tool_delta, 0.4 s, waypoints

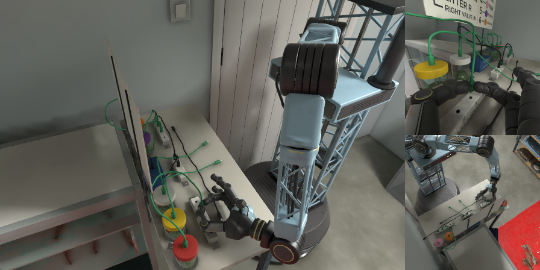R 9 759 514, -85 11 51, 52 1 86, 5, tips 0 -17 158, 30 95 176, 0 12 160, -30 96 176. Camera 1678, 1 67 74, 100 -1 0

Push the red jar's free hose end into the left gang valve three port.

R488499502500496498495t500516489i500500500m500474482r500500500
